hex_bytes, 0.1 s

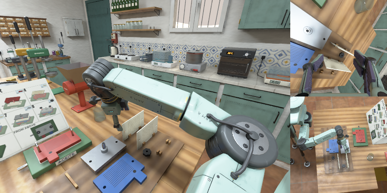R -97 325 481, 12 89 45, 7 -46 89, 86. Base. Camera 1368, 0 43 90, 100 0 0

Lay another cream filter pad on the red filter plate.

70A7DD8268717F35E1497800800800
